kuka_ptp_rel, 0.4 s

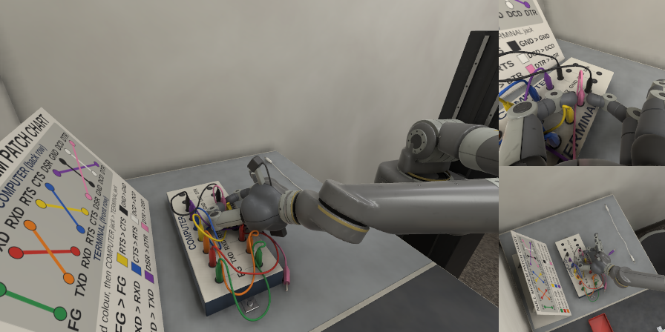R joints -79 77 -83 107 8 33 151, 685 17 873, 54 -75 -38, -80 -59 2, 14, tips 0 -20 157, 30 122 159, 0 18 160, -30 123 158. Torso joints 571. Base. Camera 766 480 1213, -26 -85 -46, -96 29 1

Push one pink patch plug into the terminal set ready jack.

PTP_REL {A1 -2.41, A2 -2.82, A3 -2.86, A4 2.01, A5 -1.43, A6 1.09, A7 -2.59}
GRIP(17.4)
SET_thumb({thumb_x 0.0, thumb_y -0.9, thumb_z 0.7})
SET_index({index_x 0.0, index_y 1.0, index_z 0.4})
SET_middle({middle_x 0.0, middle_y -0.9, middle_z -0.3})
